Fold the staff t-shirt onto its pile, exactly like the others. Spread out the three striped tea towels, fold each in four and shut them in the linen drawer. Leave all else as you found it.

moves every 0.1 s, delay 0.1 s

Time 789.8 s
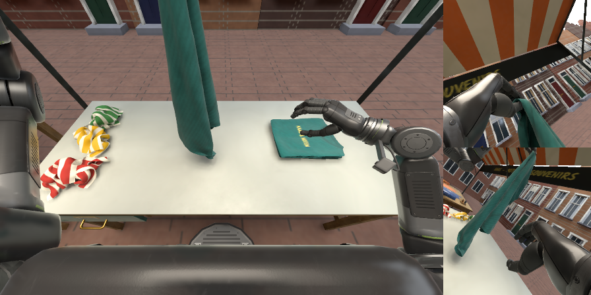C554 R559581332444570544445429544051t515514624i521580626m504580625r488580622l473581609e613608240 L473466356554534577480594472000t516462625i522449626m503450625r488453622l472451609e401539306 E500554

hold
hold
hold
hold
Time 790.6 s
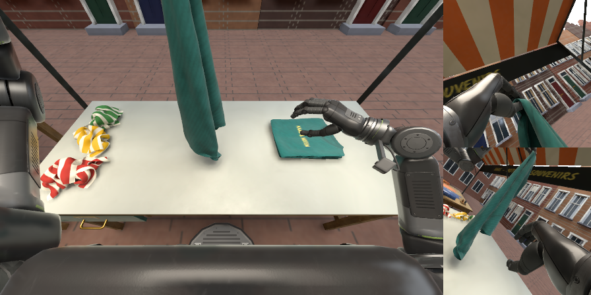C554 R559581332444570544445429544051t515514624i521580626m504580625r488580622l473581609e613608240 L473466356554534577480594472000t516462625i522449626m503450625r488453622l472451609e401539306 E500554

hold
hold
hold
hold
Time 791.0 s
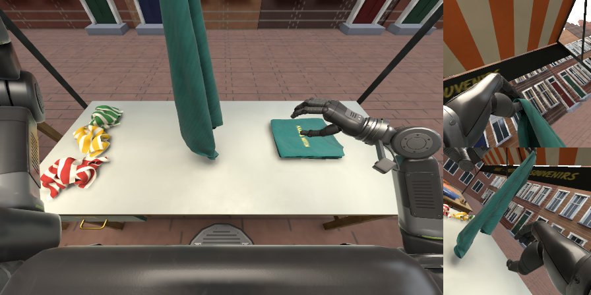C554 R559581332444570544445429544051t515514624i521580626m504580625r488580622l473581609e613608240 L473466356554534577480594472000t516462625i522449626m503450625r488453622l472451609e401539306 E500554

hold
hold
hold
hold
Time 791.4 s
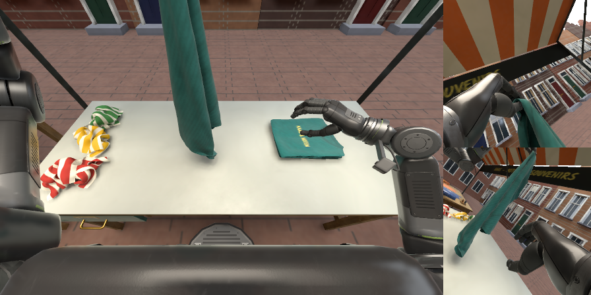C554 R559581332444570544445429544051t515514624i521580626m504580625r488580622l473581609e613608240 L473466356554534577480594472000t516462625i522449626m503450625r488453622l472451609e401539306 E500554

hold
hold
hold
hold
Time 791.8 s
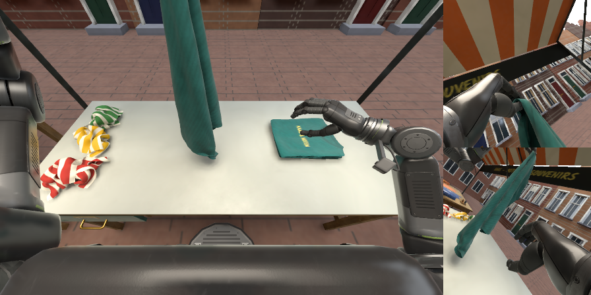C554 R559581332444570544445429544051t515514624i521580626m504580625r488580622l473581609e613608240 L473466356554534577480594472000t516462625i522449626m503450625r488453622l472451609e401539306 E500554

hold
hold
hold
hold
